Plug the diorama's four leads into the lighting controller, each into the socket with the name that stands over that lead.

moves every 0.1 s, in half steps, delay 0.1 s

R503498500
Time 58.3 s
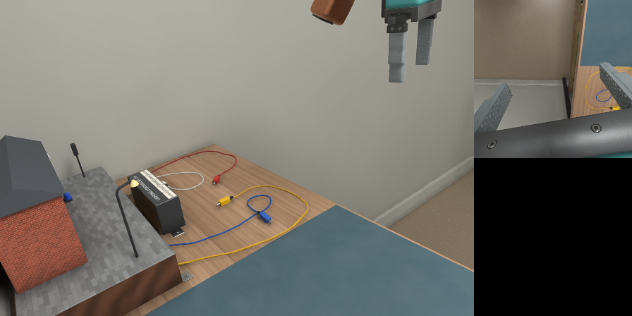C524 R565541395500600500433500425110

B501499501
B505495503
B511489507
B517484511
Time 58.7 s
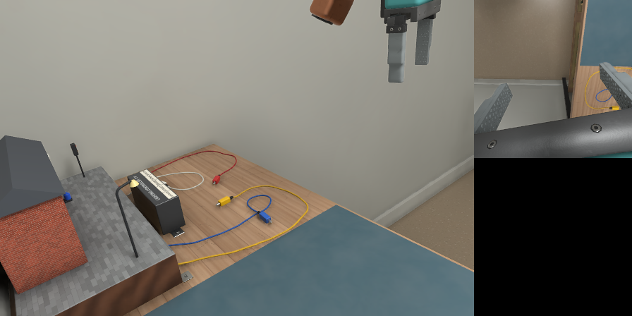C524 R564541395500600500434500425110

B523479515
B528474518
B533469521
B537466523
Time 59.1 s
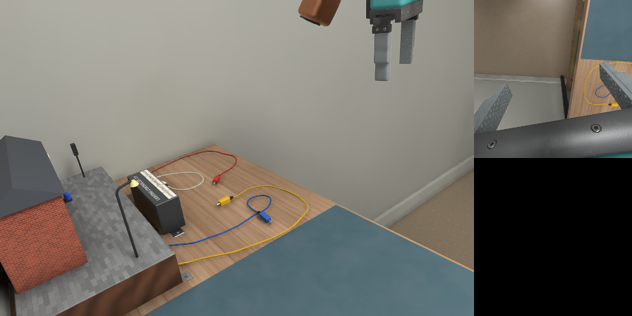C524 R560541403500600500438500422110

B541462526
B545459529
B548456531
B551454532
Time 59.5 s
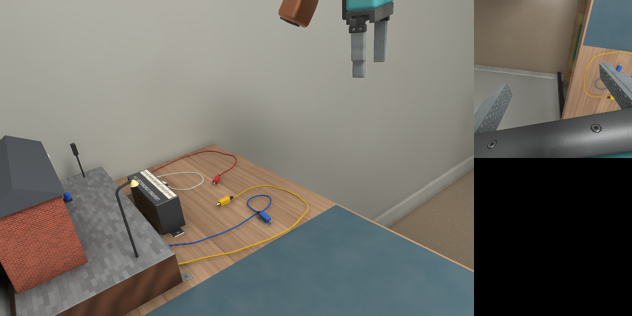C524 R553541413500600500444500417110

B553452534
B555450535
B555449535
B555449535
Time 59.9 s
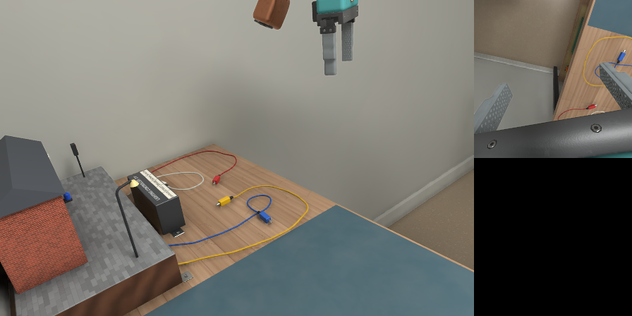C524 R542541425500600500452500412110

B555450535
B554451534
B553453533
B550455532
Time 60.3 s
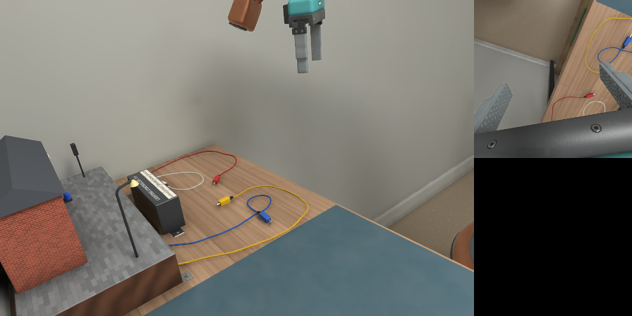C524 R529541439500600500462500407110

B547457530
B544460528
B540464526
B535468523
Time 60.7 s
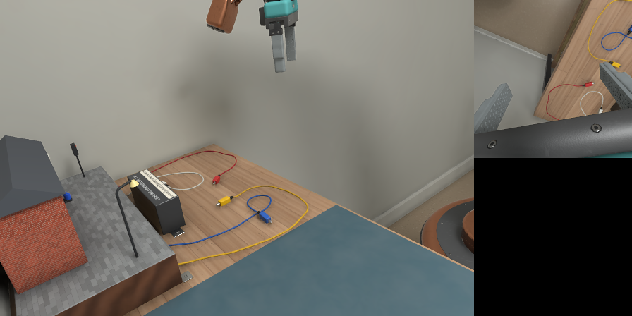C524 R519541447500600500469500405110

B530471519
B526476516
B520481513
B514486510
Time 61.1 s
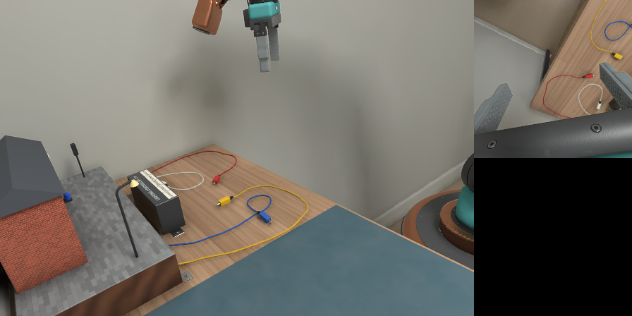C524 R511541452500600500475500403110

B509491506
hold
hold
hold
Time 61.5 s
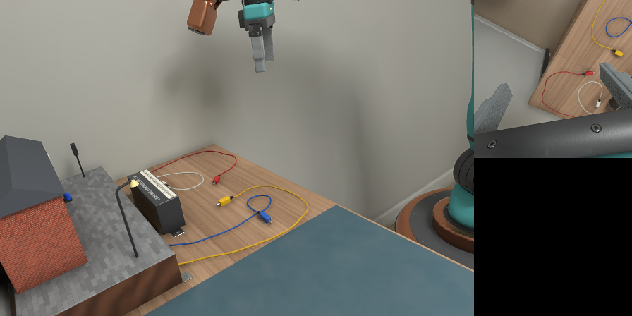C524 R509541453500600500476500403110

hold
hold
R497502497500496506460
R490508493502490510460
R480518487502480518460
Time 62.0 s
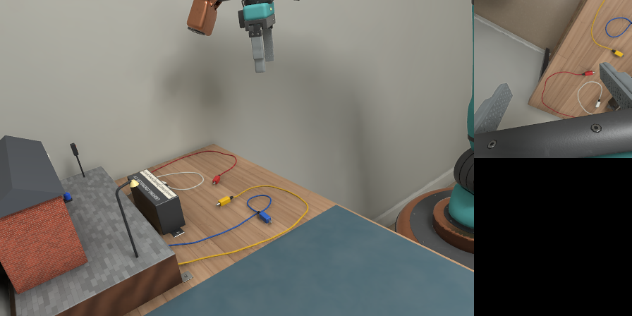C524 R509541453500600500476500403104

R471526481504474525460
R465532476504470531460
R464532474502468532479
R462534473501466534500
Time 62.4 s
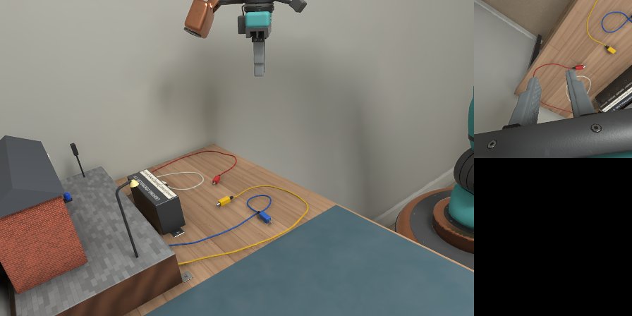C524 R505545450488599501489500401023

R461534474500466535500
R461534474498466534500
R461534474495466534500
R462534473495466534500
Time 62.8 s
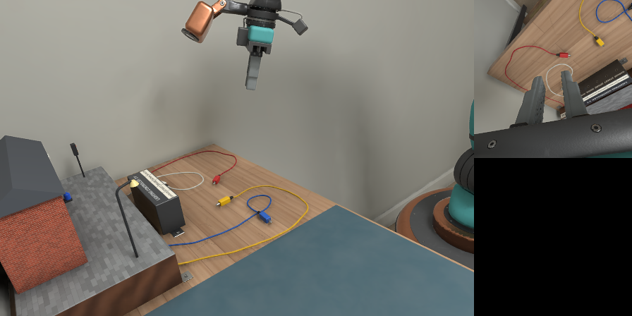C524 R497552445468595497510500401022

R462534473493464534500
R464534474490464534500
R462536476488466533500
R462536476487466532500
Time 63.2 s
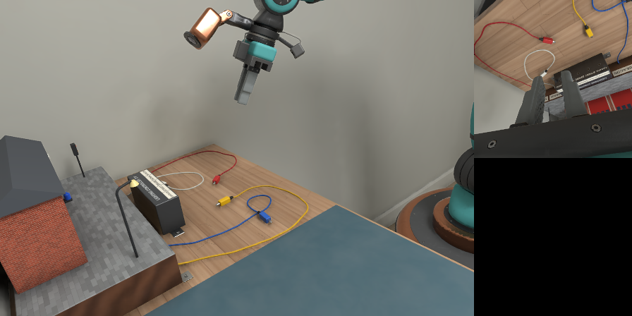C524 R492557441454588487528500404022

R464536474487466532500
R464534477485468530500
R467532480485470527500
R474524484487476523500
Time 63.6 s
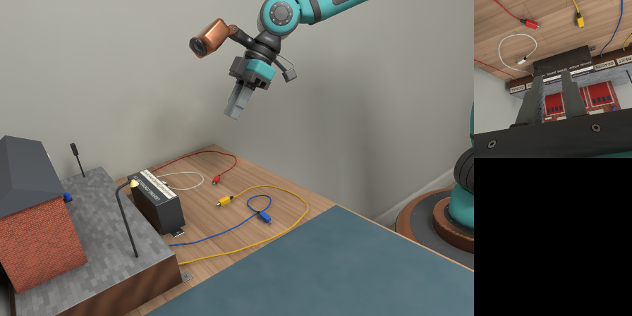C524 R484565436443576469548500412022

R481516488489482517500
R490508493
hold
R500500500499498501500
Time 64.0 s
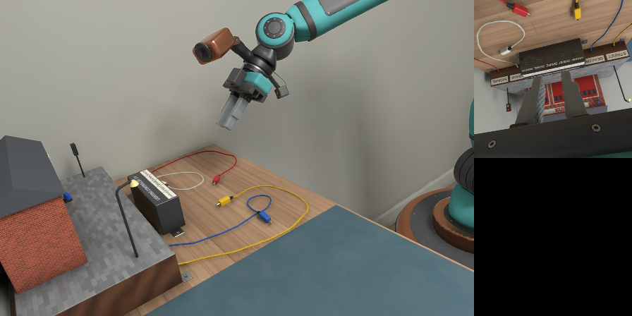C524 R481568434440568459556500417022

hold
hold
hold
R502512489500498500500
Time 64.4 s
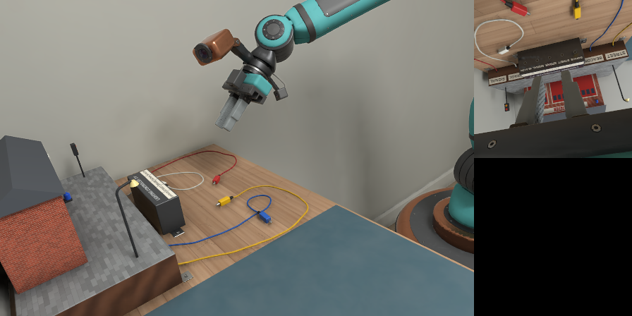C524 R481568434440568458557500418022

R502530474
R501558452499496501500
R502576436499496501500
R502590428499494501500
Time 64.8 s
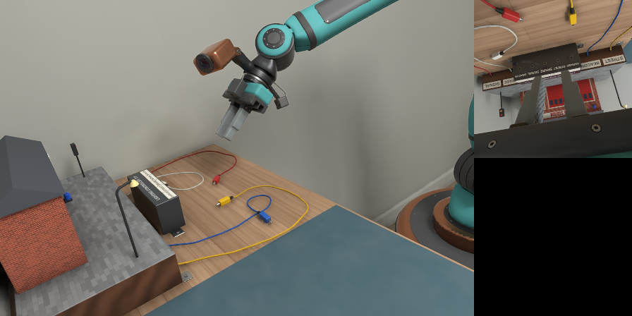C524 R481574429440568457558500418022

R503590426
R502576439499496501500
R503554456
R503530476499498501500
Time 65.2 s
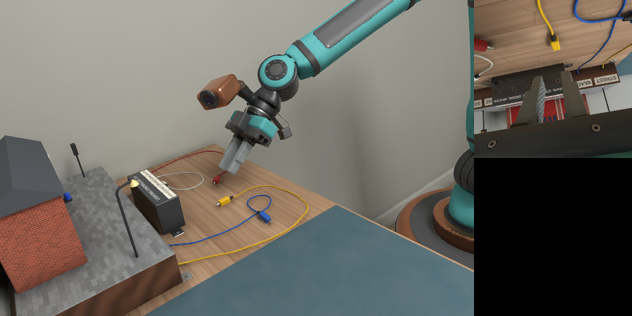C524 R481589417441567456560500420022

hold
hold
hold
hold
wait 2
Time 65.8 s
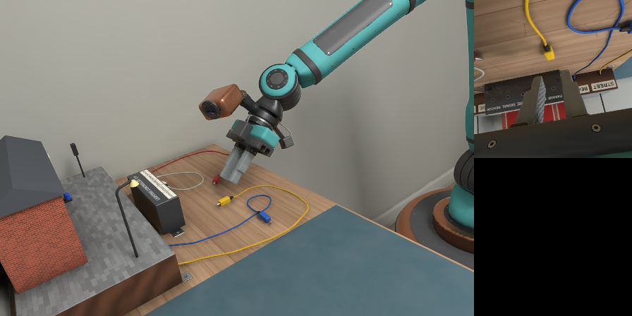C524 R481591415441567455560500420022

R503494503
hold
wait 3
R494512495
R487526491
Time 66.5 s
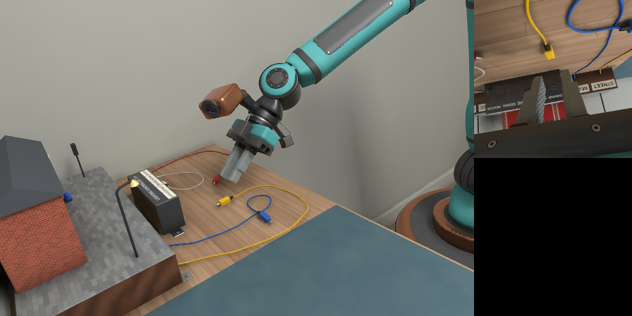C524 R481591415441567455560500420022

R481542485500498500500
R483546486
R490544490
R494534495
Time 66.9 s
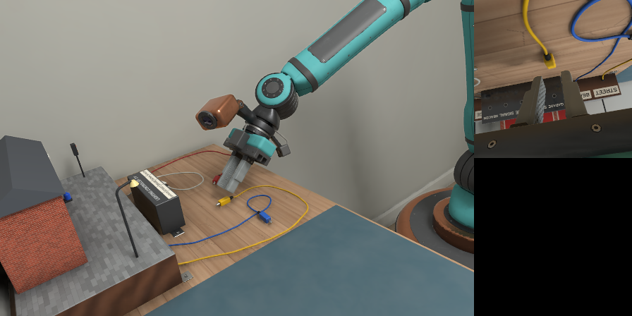C524 R478598413441567455561500421022

R499520499
hold
hold
R501498501500500500478
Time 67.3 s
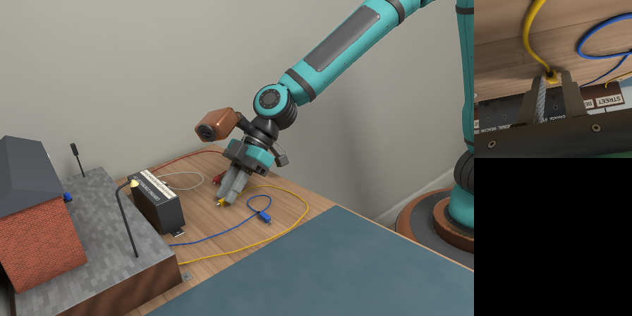C524 R477601413441567455561500421022

hold
hold
hold
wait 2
R501480501
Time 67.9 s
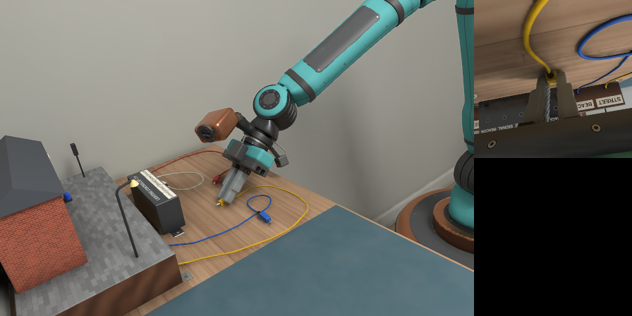C524 R477602413441567455561500421010

R497464500
R470450502500502500500
R442452503500506500500
R414464504500508500500
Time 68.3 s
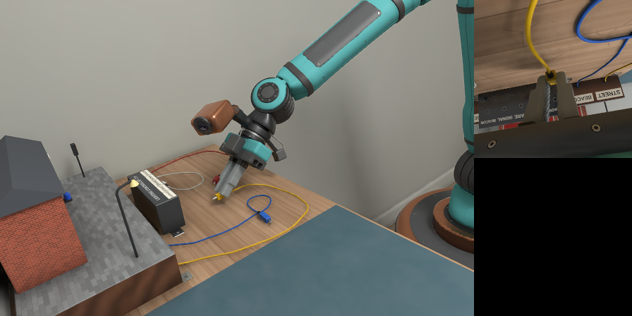C524 R473596413441567455560500420010

R404474503499510501500
R416482499
R439490495500506503500
R463494493
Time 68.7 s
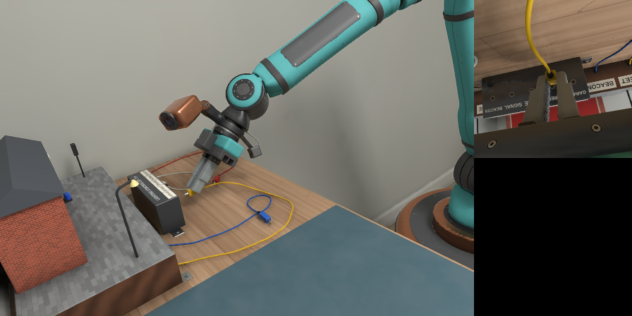C524 R460593413439567457557499418010

R481494494
R493496496
hold
hold
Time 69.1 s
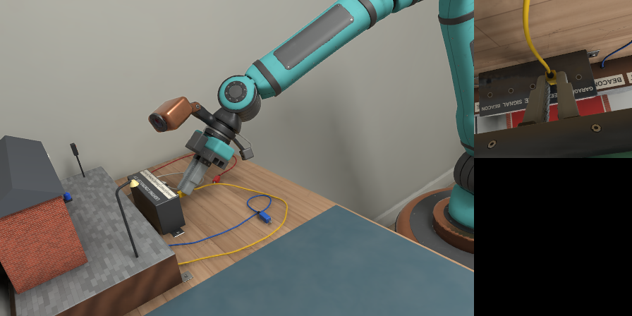C524 R457593412438567458556500417010

hold
R497498500
R494498497
R489498495
R487496491
R484496488
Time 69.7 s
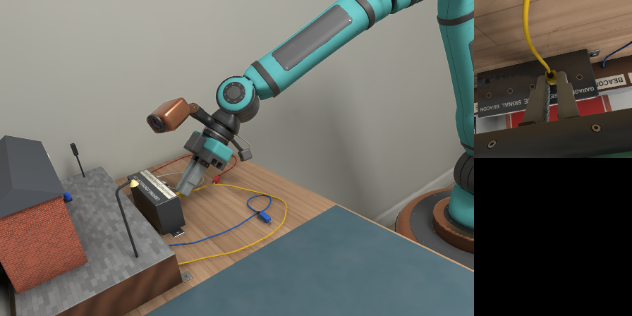C524 R455593411438567458556500417010

R483496486499500501500
R481496488
R481496488
hold
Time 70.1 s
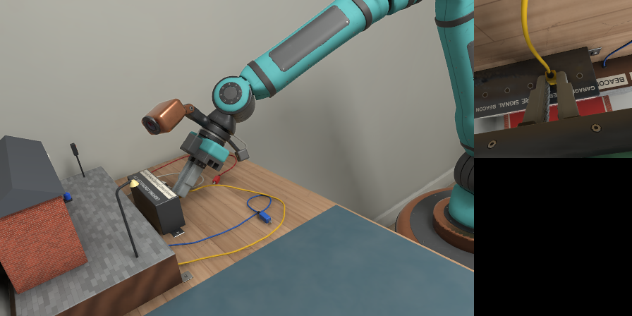C524 R454593410439568459556500417010

R483496489
R483498489496500507500
hold
hold
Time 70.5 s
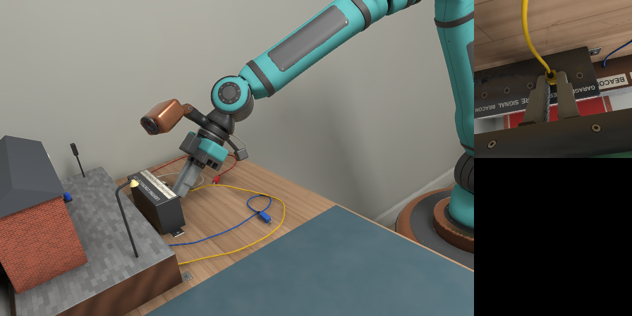C524 R454593410440568458557500418010

hold
hold
hold
R484496488
R481496488497502506500
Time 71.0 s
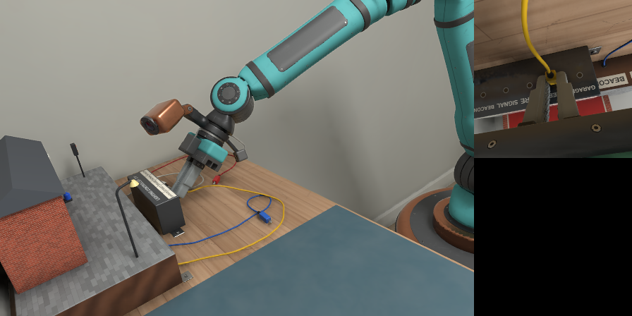C524 R453593410440568458557500418010

R481496488
R481496488
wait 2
R493496496
R501496501499500504500
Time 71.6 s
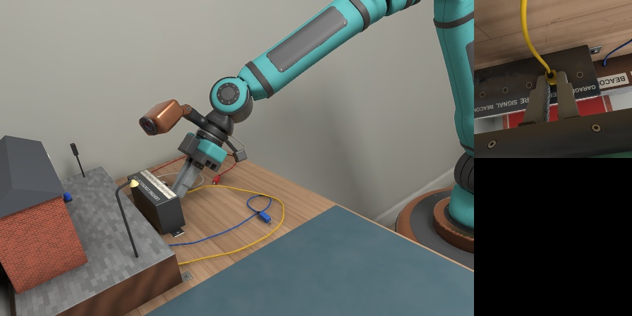C524 R453593409440568458557500418010

R503496503
hold
hold
R503496500500502500500
